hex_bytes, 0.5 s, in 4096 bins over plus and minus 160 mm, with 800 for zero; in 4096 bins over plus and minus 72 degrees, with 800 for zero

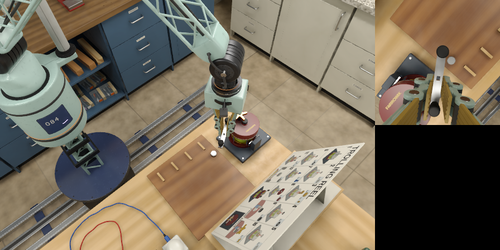R 75 894 562, 2 100 -1, -95 2 30, 15. Camera 1056, -6 83 55, 100 7 0

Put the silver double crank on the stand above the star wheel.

46C6ED4998017FFAA3F51
